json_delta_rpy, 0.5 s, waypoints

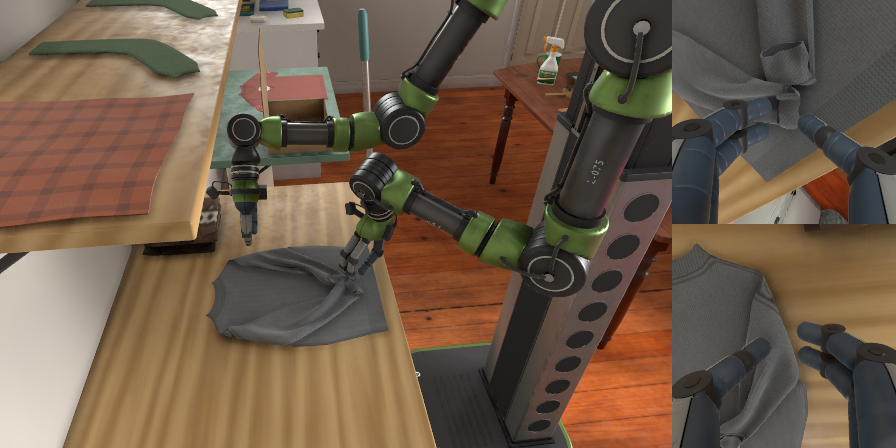R 618 -126 73, 6 0 -100, 0 -100 0, 22, tips 0 -20 146, 12 19 146, -12 19 146. L 381 7 58, 36 18 -92, -74 -55 -40, 22, tips 0 20 145, 12 -19 146, -12 -20 146. Base. Camera 503 767 784, -8 -78 -61, -99 11 -1

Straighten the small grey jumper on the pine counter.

{"right": {"position": {"x": 0.0, "y": 5.7, "z": -5.5}, "rotation": {"roll": 0.2, "pitch": 1.5, "yaw": 0.0}, "grip": 0.18, "thumb": {"thumb_x": 0.0, "thumb_y": -0.3, "thumb_z": 0.1}, "index": {"index_x": 0.0, "index_y": 0.4, "index_z": 0.1}, "middle": {"middle_x": 0.0, "middle_y": 0.4, "middle_z": 0.1}}, "left": {"position": {"x": -13.6, "y": -49.5, "z": 22.8}, "rotation": {"roll": -12.4, "pitch": 6.6, "yaw": 21.8}, "grip": 0.17, "thumb": {"thumb_x": 0.0, "thumb_y": -0.1, "thumb_z": 0.0}, "index": {"index_x": 0.0, "index_y": -0.3, "index_z": -0.3}, "middle": {"middle_x": 0.0, "middle_y": 0.3, "middle_z": -0.1}}}
